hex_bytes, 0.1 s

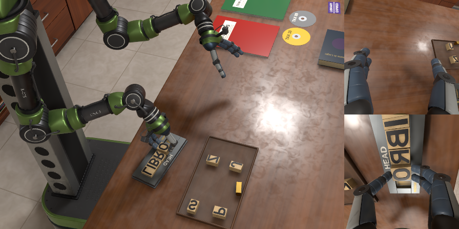R -146 1316 975, 7 100 -5, -86 8 51, 38, tips 0 -28 145, 12 27 146, -12 27 146. L 116 1194 1254, 60 68 -42, -47 -13 -87, 126, tips 0 75 145, 12 -74 147, -12 -74 147. Base. Camera 1359, -7 76 65, 100 9 0

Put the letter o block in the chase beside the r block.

7F78018197C47FC7FFD16800800800800800800800800800800800800800800800000800800800800800800800800800800800800
